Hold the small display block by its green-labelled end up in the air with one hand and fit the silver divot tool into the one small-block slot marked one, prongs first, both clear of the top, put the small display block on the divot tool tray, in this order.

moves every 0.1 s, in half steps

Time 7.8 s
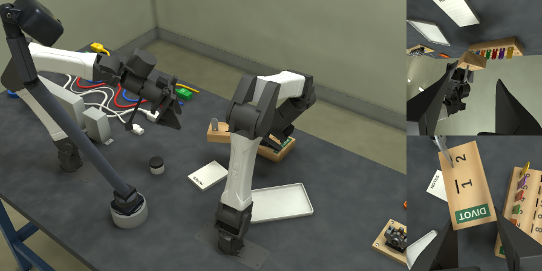C540 R506740528443580517526497597061 L465727531582557496501505600075

R401482508504478508500 L510498485510510503500
R422482506504484508500 L507498490509508501500
R447482502 L503498495
hold
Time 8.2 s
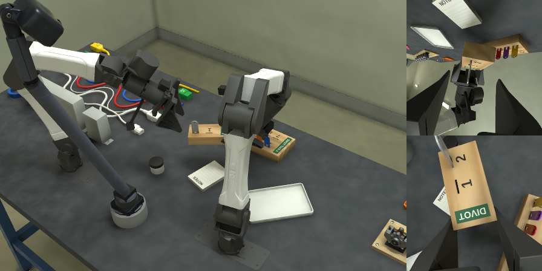C540 R494740529441580511514498599061 L466727529581558495506500600075

hold
hold
L515506489498502499493
L529512479495504497500
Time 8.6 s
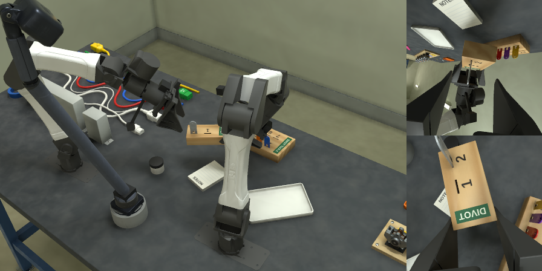C540 R493740529441580510514498599061 L467728528581558494506500600068

L545506478496504492493
L552498483497504490500
L549496486497502493493
L544496490
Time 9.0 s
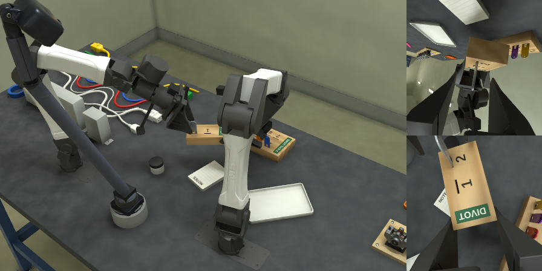C540 R493740529441580510514498599061 L475729526583555493508502600054

L530494492498502496493
hold
L512492494498502496493
hold
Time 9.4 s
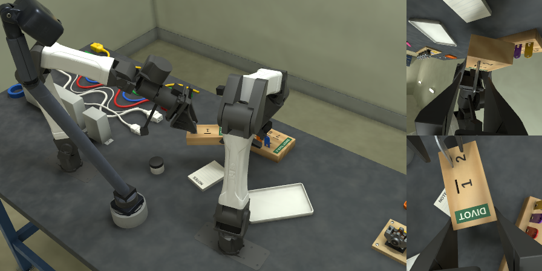C540 R493740529441580510514498599061 L477729526583555492508502600040

L509492494498500496493
hold
L508494496500500497493
hold
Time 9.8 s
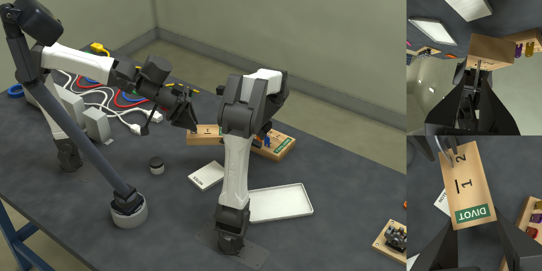C540 R493740529441580510514498599061 L477729525583555492508502600026

L508494496500500497493
hold
L507494497498500499493
hold
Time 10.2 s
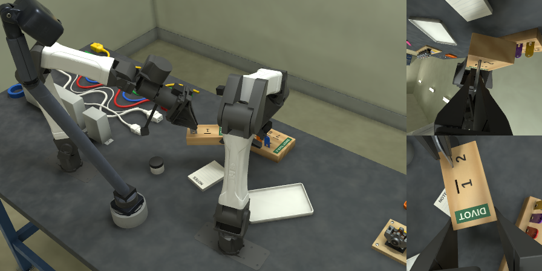C540 R493740529441580510514498599061 L477729525584554492508502600012

L507496497500500497495
L505496496
L505496496498500499497
hold
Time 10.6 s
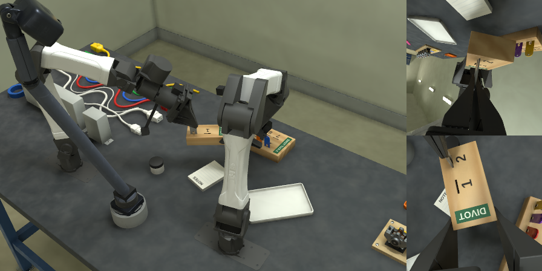C540 R493740528441580510514498599061 L477729526584554492508502600001

hold
hold
hold
L501476498501500498504
L500454500501498498500
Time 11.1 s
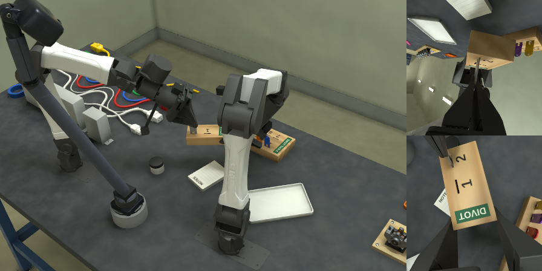C540 R493740528441580510514498599061 L477728526584554493507502600001

L500440500502500497500
L501438498
L512452496502500497500
L526464494503500500500
